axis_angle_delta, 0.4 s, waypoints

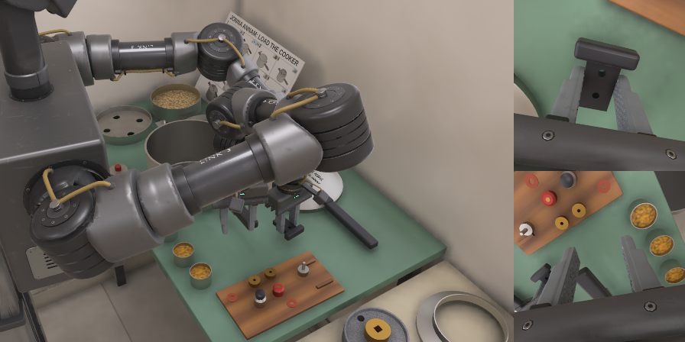R 376 -96 197, 0 0 -100, -98 20 0, 44. L 545 1 55, 0 0 -100, -96 -29 0, 31. Base. Camera 63 -847 988, 33 71 -62, 92 -40 3

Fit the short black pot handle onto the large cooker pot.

right position: 0.0 0.1 0.0; rotation: -0.89 -0.42 -0.18 0.6
left position: -1.7 6.1 8.5; rotation: 0.00 0.00 1.00 32.9; gripper: 0.0
base: 0.0 0.0 0.0
